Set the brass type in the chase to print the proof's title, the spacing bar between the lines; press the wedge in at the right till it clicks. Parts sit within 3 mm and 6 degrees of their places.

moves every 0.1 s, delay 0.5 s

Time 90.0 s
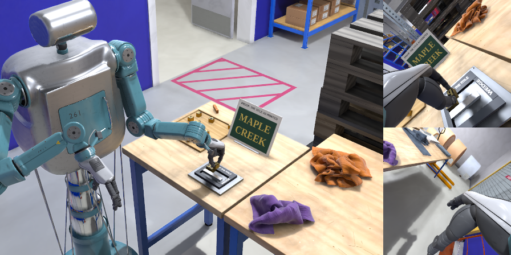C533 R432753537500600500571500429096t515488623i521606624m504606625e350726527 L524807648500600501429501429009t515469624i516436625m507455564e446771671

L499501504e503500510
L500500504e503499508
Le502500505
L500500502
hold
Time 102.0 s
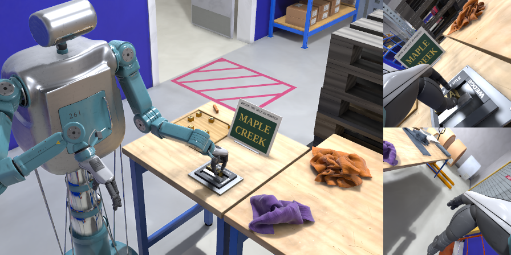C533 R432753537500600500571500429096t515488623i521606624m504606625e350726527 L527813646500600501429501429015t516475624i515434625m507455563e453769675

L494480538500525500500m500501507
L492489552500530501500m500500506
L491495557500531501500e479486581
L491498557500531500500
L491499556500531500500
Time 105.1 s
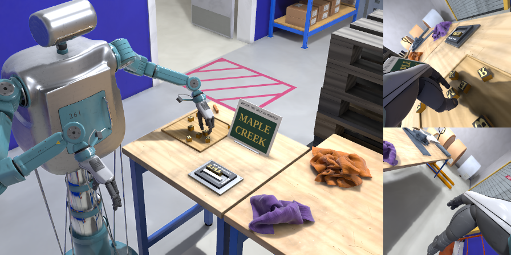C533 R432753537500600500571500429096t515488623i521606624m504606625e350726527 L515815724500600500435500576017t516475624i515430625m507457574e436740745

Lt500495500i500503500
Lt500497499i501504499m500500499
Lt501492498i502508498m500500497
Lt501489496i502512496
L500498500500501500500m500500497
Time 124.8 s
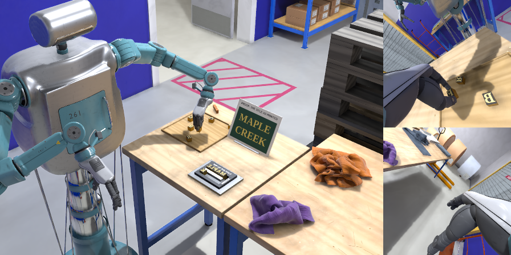C533 R432753537500600500571500429096t515488623i521606624m504606625e350727527 L507803716500600501531499595009t515470624i516436625m507456568e453728748

L503499466499466500500m500499499
L502500465499466500500e486519490
L503500465499466500500e485531481
L504500465499465499500e487540471
L504500466500465500500e490542464
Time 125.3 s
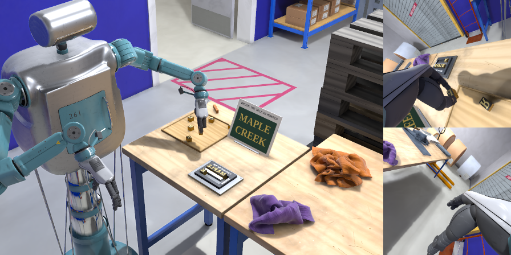C533 R432753537500600500571500429096t515488623i521606624m504606625e350727527 L509799699500600502470499595009t515470624i516436625m507456564e440734747

L504500466500465500500
L505499466500466499500
L504500466500466499500
L504500466500466500500
L504500466501466500500e513523445
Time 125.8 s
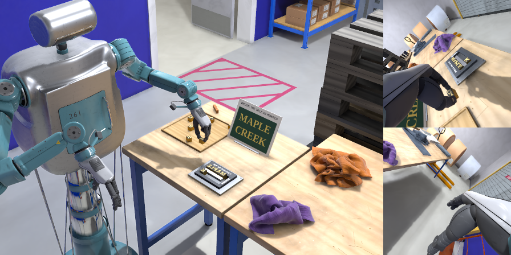C533 R432753537500600500571500429096t515488623i521606624m504606625e350727527 L510799681500600500420500560009t515470624i516436625m507455563e433751736

L504501466501466500500e525513457
L504502467501466499500e532507462
L504503467500466499500e528504456
L504505469500466500500e519503447
L502511477500469500500e508501450
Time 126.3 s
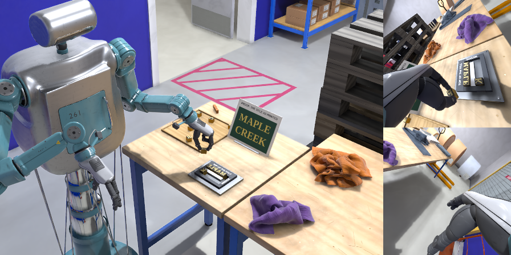C533 R432753537500600500571500429096t515488623i521606624m504606625e350727527 L512799662499600499400499502009t515470624i516436625m507455563e433770705

L501516487500475500500
L500512495500485500500
hold
hold
hold
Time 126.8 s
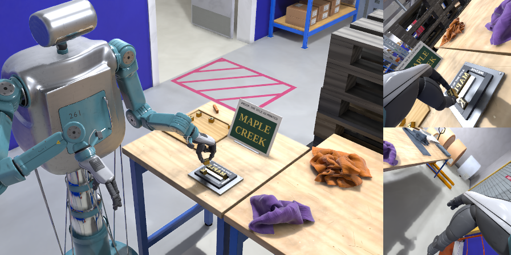C533 R432753537500600500571500429096t515488623i521606624m504606625e350727527 L514801645500600500417500444009t515470624i516436625m507455563e445772681

L503506502495500505500
L505512504490500510500
L505513504490500509500
L502510502494500506500
L501505501498500502500
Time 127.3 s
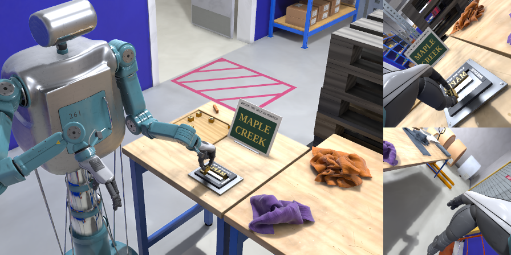C533 R432753537500600500571500429096t515488623i521606624m504606625e350727527 L514805643500600500429500429009t515470624i516436625m507455563e445772676

L501502501501500499500
L501501502504500496500
L499502501506500494500
L497502499508500492500
L496503499508500492500
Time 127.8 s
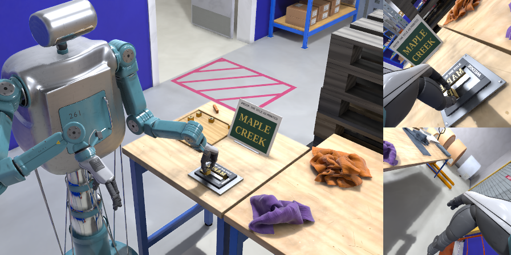C533 R432753537500600500571500429096t515488623i521606624m504606625e350727527 L515810644488599488431483430009t515470624i516436625m507455563e446771676

L496504500505500495500
L497504501502500498500
hold
hold
hold
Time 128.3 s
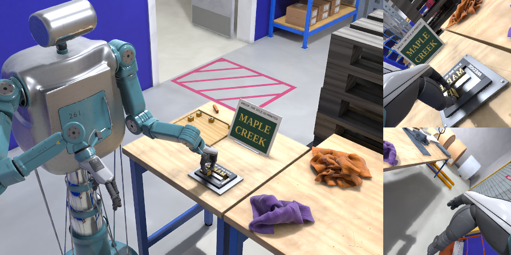C533 R432753537500600500571500429096t515488623i521606624m504606625e350727527 L515811644497600497429496429009t515470624i516436625m507455563e443772676

Lt500494499i500505499
Lt500501500i500501500
Li500499500
Lt500501500i500498500
Lt500501500
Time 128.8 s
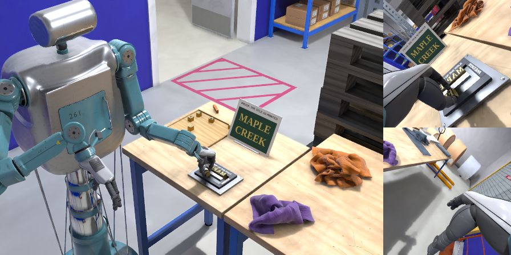C533 R432753537500600500571500429096t515488623i521606624m504606625e350727527 L514812644500600500429501429009t516470624i516437625m507455563e442772676

L500500500
hold
hold
L500497500
L500492500
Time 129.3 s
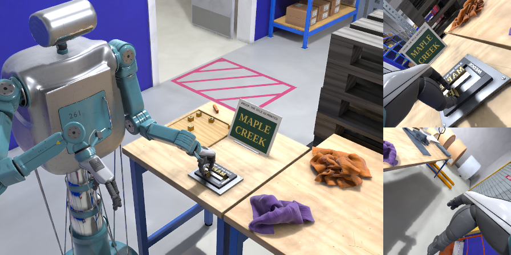C533 R432753537500600500571500429096t515488623i521606624m504606625e350727527 L514813645500600501429501429013t516473624i516434625m507455563e442772676

L500482502t500504500i500497500m500500502
L500472505i500495500m500501506e506499504
L500471517t500504500m500502507
L500479534t499502500m500501507
L500489548m499500505
L500494553500501500500
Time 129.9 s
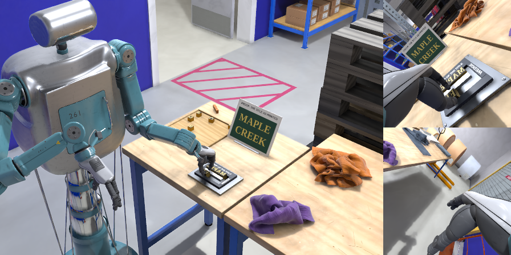C533 R432753537500600500571500429096t515488623i521606624m504606625e350727527 L514810645500600501429500429013t516473624i516434625m507455563e443772676

L500498553t500501500i500499500m500499502
L500499553
L500500553501501500500e487493538
L500500553m500500501e487491537
L501500553e486490534
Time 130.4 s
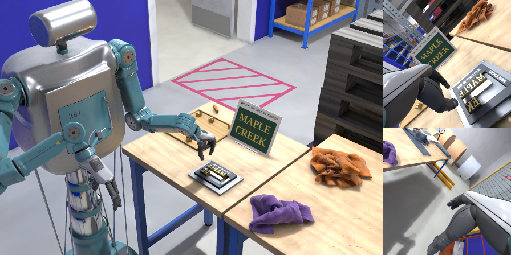C533 R432753537500600500571500429096t515488623i521606624m504606625e350726527 L514799660500600500429500429019t515477624i516429625m506457572e441772690

L502500553500500500500e487489530
L506499552e490488528
L511499551
L518500549500501500500
L524500546
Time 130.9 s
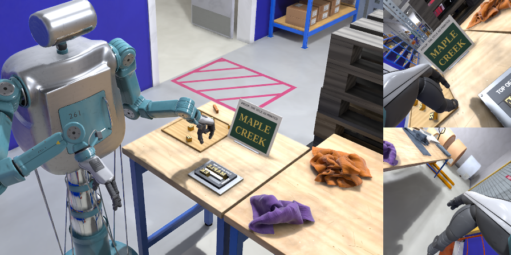C533 R432753537500600500571500429096t515488623i521606624m504606625e350727527 L514799688500600501428500431021t515478624i516428625m507456574e434768709

L531500542
L537500537e529489513
L541501533
L542503531501501499500
L535509526
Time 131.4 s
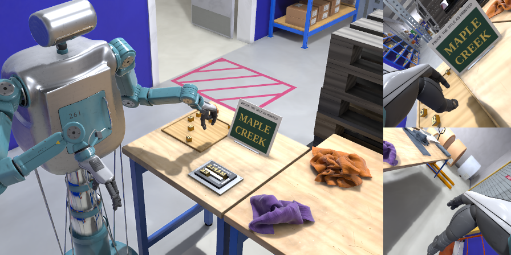C533 R432753537500600500571500429096t515488623i521606624m504606625e350726527 L520799715500600500427500431021t515478624i516428625m506456574e434762721

L523518518
L512518509
L504510503
L501503500
hold
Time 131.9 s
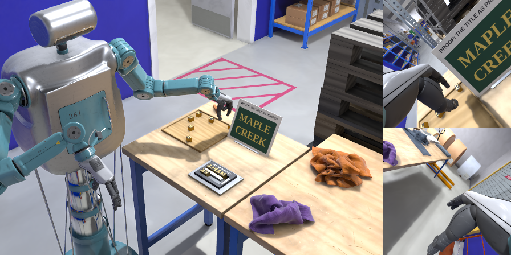C533 R432753537500600500571500429096t515488623i521606624m504606625e350727527 L541800734500600500427500432021t515478624i516428625m506456574e451757725

hold
hold
hold
L500512499
L500522499500498500500
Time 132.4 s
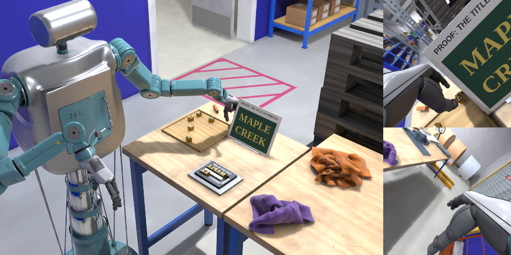C533 R432753537500600500571500429096t515488623i521606624m504606625e350727527 L545805738500600501427501432021t515478624i516428625m506456574e453756724

L501522499
L500515499t500497500i500501500
L500509500t500496500i500504500
L500505500t500495500
Lt500496500
Lt500496500i500504500
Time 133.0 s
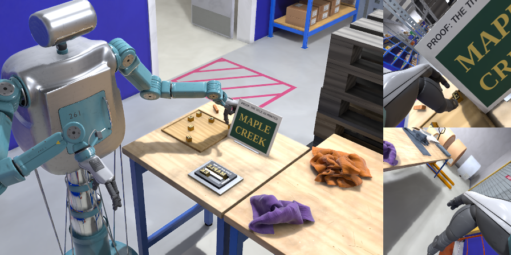C533 R432753537500600500571500429096t515488623i521606624m504606625e350727527 L545811737500600501428501431021t515478624i516428625m506456574e454758721

Lt500496500
Lt500496500i500504500
Lt500496500i500504500
Lt500499499i500502499
Lt500494498i500506498m500500498
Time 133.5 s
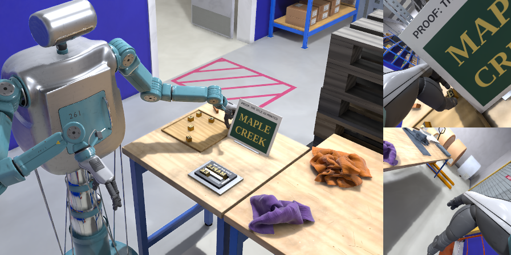C533 R432753537500600500571500429096t515488623i521606624m504606625e350727527 L546815737500600501428501431014t515473624i516432625m506456574e454758720

Lt501490497i501510497m500500497
Lt501489497
L500498500i502510497m500500497
L500486500500501500500t501489497m500500497
L499474500500504500500m500500497
L494469497500512500500m500500497e487490521
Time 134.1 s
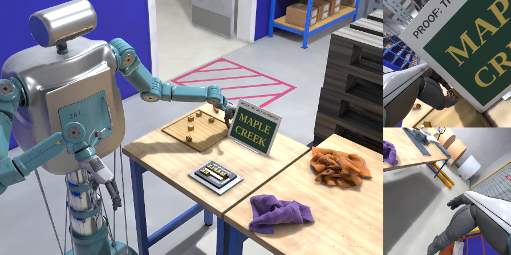C533 R432753537500600500571500429096t515488623i521606624m504606625e350727527 L546815737500600501428501431009t515470624i515435625m506456573e454758720

L486470491500522501500
L475477485500529501500m500500497
L466485479499532500500
L460492476499534500500m500500497
L459496475500534500500
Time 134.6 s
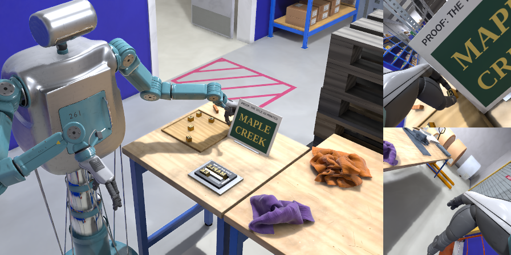C533 R433753537500600500571500429096t515488623i521606624m504606625e350727527 L545808737501600501425501434009t516469624i516436625m507456569e452756725

L460499475500534500500
L461501473499534501500m500499498
L464501469499534501500e480475517
L468501465499534501500e485489506
L474501461499534501500e494499500
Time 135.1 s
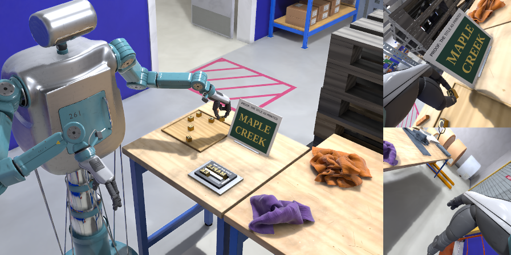C533 R432753537500600500571500429096t515488623i521606624m504606625e350727527 L529799727500600501401501483009t516469624i516436625m507456565e432748738

L481501457499534500500e504505497
L491500454500535500500e520503500
L498500453500535500500e535498503
L504500453500534501500e546497502
L508501453499533501500e553498497
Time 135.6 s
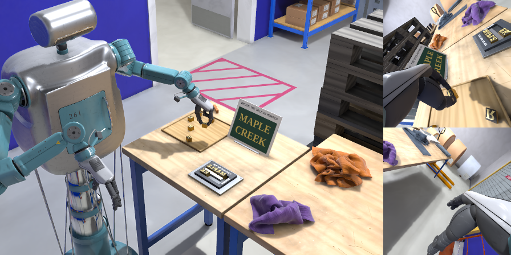C533 R432753537500600500571500429096t515488623i521606624m504606625e350727527 L510799711500600501410500543009t515469624i516436625m507455563e422740744

L510500453499533501500
L510500453499534500500
L510500453500534500500
L510500453500533500500
L510499454500533500500
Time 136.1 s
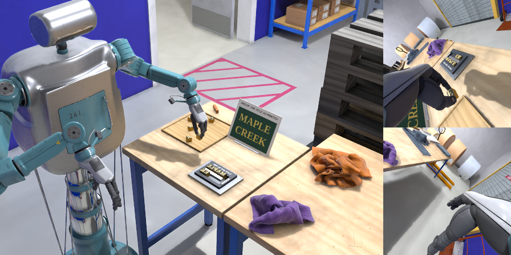C533 R432753537500600500571500429096t515488623i521606624m504606625e350727527 L508799687500600501452499588009t515469624i516436625m507455563e440740744

L510500455500534500500
L510502454499534500500
L509504455499533500500
L507511464500530500500
L505516477500525500500
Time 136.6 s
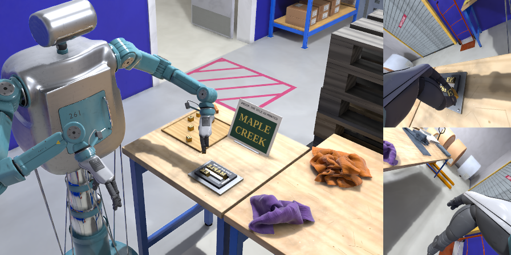C533 R432753537500600500571500429096t515488623i521606624m504606625e350727527 L513799662500600501512499599009t515469624i516436625m507455563e470739731

L502512489499515500500
L501504496
L500500500500500499500
hold
hold
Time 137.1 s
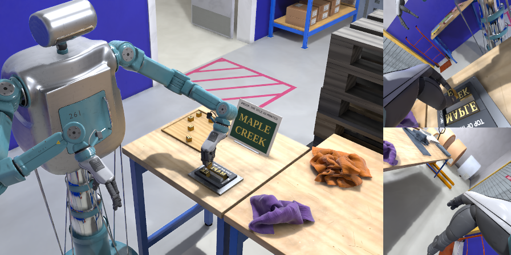C533 R433753537500600500571500429096t515488623i521606624m504606625e350727527 L517803642500600501565500576009t515469624i516436625m507455563e486745703

L503506502494500505500
L505511505490500510500
L504513504491499510500
L502510502495500505500
L501506501
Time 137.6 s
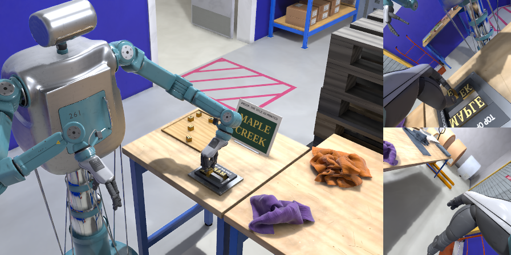C533 R432753537500600500571500429096t515488623i521606624m504606625e350727527 L517805640500600500571500571009t515469624i516436625m507455563e486745701

L501502502501500499500
L500501502504500497500
L499501500506500495500
L497502499507500492500
L496503498508500491500
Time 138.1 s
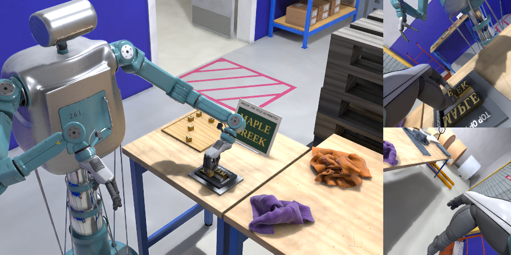C533 R433753537500600500571500429096t515488623i521606624m504606625e350727527 L518810641488599489570516570009t515469624i516436625m507455563e486747695

L496504500
L497504501502499498500
hold
hold
hold
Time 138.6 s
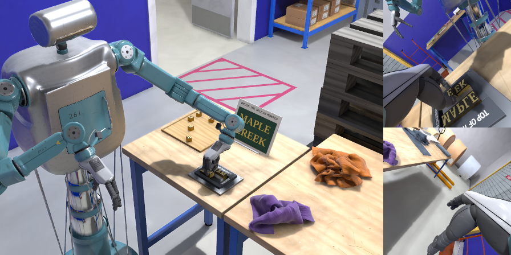C533 R432753537500600500571500429096t515488623i521606624m504606625e350727527 L518811641497600497571504571009t516469624i516435625m507455563e485747699

Lt501495499i500505499
Lt501500500i500501500
Lt500501500i500499500
Lt500502500i500498500
hold
hold
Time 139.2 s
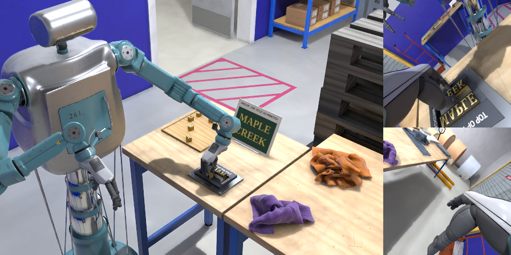C533 R433753537500600500571500429096t515488623i521606624m504606625e350727527 L517813641501600501570499571009t515469624i516435625m507455563e485747700

L500497500t500501500m500500501
L500491500t500502500i500501500m500501505
L500482502500498500500t501506500i500496500m500502507
L498472505500492500500m500502508
L495472516500487501500m500502504
L490480530500483501500t500502500m500499504
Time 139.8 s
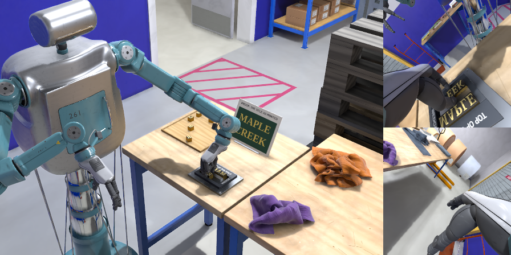C533 R432753537500600500571500429096t515488623i521606624m504606625e350727527 L517813642500600501570499571012t515471624i515433625m507455563e485747700

L487489540500481500500m500499503
L486494543499480500500
L486497543499481500500e470481547
L486500543500481501500e465486540
L485501544500481501500e459491535
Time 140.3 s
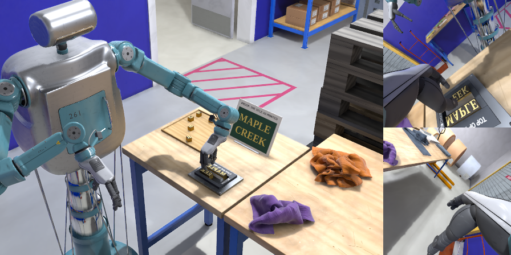C533 R432753537500600500571500429096t515488623i521606624m504606625e350727527 L515801646500600501560499580019t515477624i515429625m507458571e482742715

L485501545500481500500
L486501546501480500500
L486501545501480500500
L486500544500481500500
L487501545500481500500e447509505
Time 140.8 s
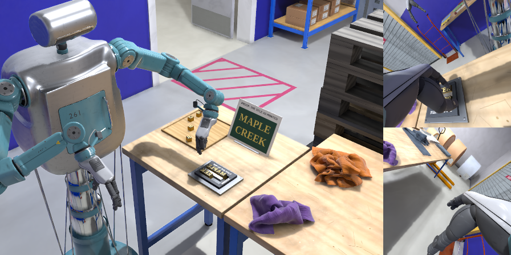C533 R432753537500600500571500429096t515488623i521606624m504606625e350726527 L508799668500600500528500596020t515477624i515429625m507457574e465734739

L487502545501481500500e446519495
L486504543501481500500e449521488
L487510536500481500500e458518486
L491519526500483500500e471514487
L495519516501487500500e484509491
